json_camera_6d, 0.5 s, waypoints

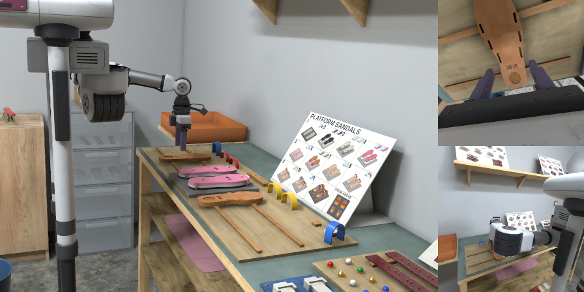R -146 -4 1739, -5 97 24, 33 25 -91, 66. Base. Camera 508, 6 -97 -25
{"arm": {"position": [-0.146, -0.004, 1.739], "rotation": [0.942, -0.032, 0.334, 0.331, 0.248, -0.910], "gripper": 0.066}, "base": [0.000, 0.000, 0.000]}

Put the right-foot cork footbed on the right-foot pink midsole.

{"arm": {"position": [-0.148, 0.039, 1.749], "rotation": [0.942, -0.032, 0.334, 0.331, 0.249, -0.910], "gripper": 0.066}, "base": [0.000, 0.000, 0.000]}
